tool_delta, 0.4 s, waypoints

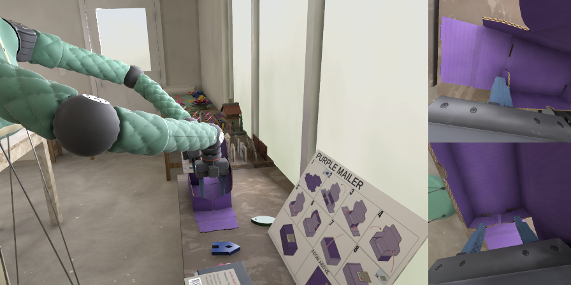R -23 488 994, 0 100 0, 98 0 17, 63. L -94 517 1225, 11 98 -15, 17 -17 -97, 0. Base. Camera 560, -1 29 96, 100 4 0

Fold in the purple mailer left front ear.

R500499513501500499501 L495543507500500500501 B500500500
